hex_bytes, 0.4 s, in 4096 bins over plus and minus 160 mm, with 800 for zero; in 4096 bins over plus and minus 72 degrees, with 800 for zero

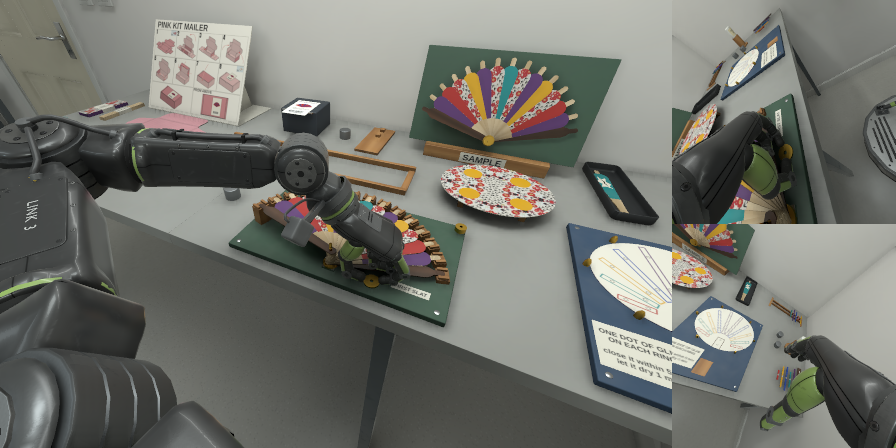R 557 89 34, 0 100 0, 58 0 82, 96, tips 15 -12 123, 21 106 124, 4 106 125, -13 107 122, -28 104 102. L 58 383 315, 0 100 0, -98 0 18, 10, tips 17 -29 107, 18 -64 108, 7 -43 67, -10 -41 59, -21 -40 54. Base. Head 35 40. Camera 1251, 0 64 77, 100 0 0

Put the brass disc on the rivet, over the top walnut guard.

80080080080080080000080080080080080080080080080080080080080080080080F7F9717800800800FFF8008008008008008008007F37EE7F47F77FD7FD7F67E9800800800800800
